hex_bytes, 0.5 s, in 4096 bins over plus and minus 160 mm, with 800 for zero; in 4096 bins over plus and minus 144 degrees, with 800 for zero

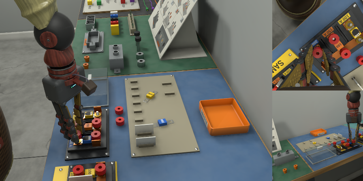R -181 522 571, 0 100 0, 55 0 84, 23. Camera 583, -2 57 82, 100 4 0

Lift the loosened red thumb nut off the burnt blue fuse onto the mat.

7BE84D64E7FC80488FDBF
